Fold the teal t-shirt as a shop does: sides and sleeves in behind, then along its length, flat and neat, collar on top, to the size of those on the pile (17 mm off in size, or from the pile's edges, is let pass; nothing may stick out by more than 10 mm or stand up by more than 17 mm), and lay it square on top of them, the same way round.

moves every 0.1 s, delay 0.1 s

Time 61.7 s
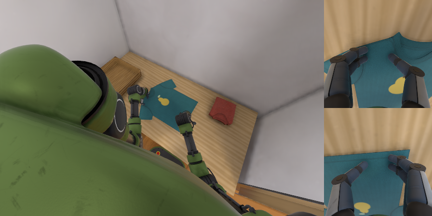C563 R543711324500600500445500417046t500468646i512531647m488531647e552656225 L465711376500600500556500583046t500532645i512469646m488469646e462657275

R500503499 L500503499
R500503498 L500503499
R500503498 L500503499
R500503498 L500504499
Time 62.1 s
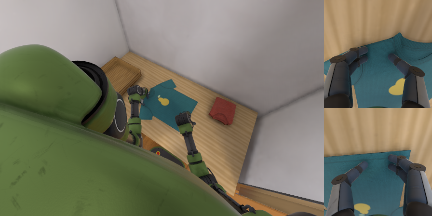C563 R543712324500600500445500417046t500468646i512531647m488531647e552656225 L465712376500600500556500583046t500532645i512469646m488469646e462657275

hold
Ri500501500m500501500 L500503499
L500502499
Lt500501501m500500501
hold
Ri500501501m500501501
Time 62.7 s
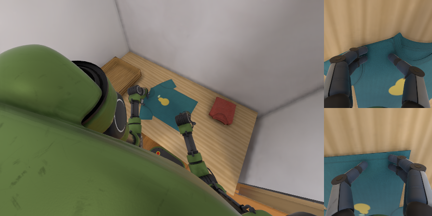C563 R543712324500600500445500417046t500468645i512531646m488531646e552656225 L465712377500600500556500583046t500531646i512469646m488468646e462657276

hold
Ri500502501m500502501 Lt500502500
Rt500502500i500500501m500500501 Lt500499500i500501500m500502500
Rt500505500i500495500m500495500 Lt500495500i500505500m500505500
hold
R501502499500501500500t500505500i500495500m500495500 Lt500495500i500505500m500505500
Rt500505500i500495500m500495500 Lt500495500i500505500m500505500
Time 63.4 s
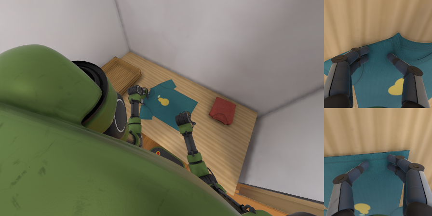C563 R543712324500600500445500417039t500471646i512527647m488527647e552656226 L465712377500600501556500583039t500528646i512473646m488472646e462657276

Rt500505500i500495500m500495500 Lt500495500m500505500
R500503499500500500500t500505500i500495500m500495500 L500503498499501500500t500495500i500505500m500505500
Rt500505500i500495500m500495500 Lt500495500i500504500m500505500
R500502498t500505500i500495500m500495500 Lt500495500i500504500m500504500
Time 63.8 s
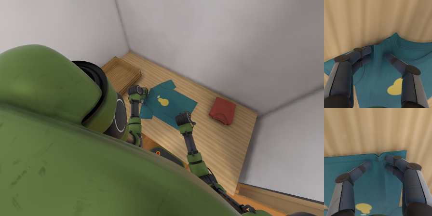C563 R543712325500600500444500417029t500476645i512522646m488523646e552656226 L466712377500600500556500583029t500523645i512478646m488476646e462657276

Rt500505500i500495500m500495500 Lt500495500i500504500m500504500
Rt500505500i500496500m500495500 Lt500495500i500504500m500504500
Rt500505500i500496500m500495500 Lt500495500i500504500m500504500
Rt500505500i500496500m500495500 Lt500495500i500504500m500504500
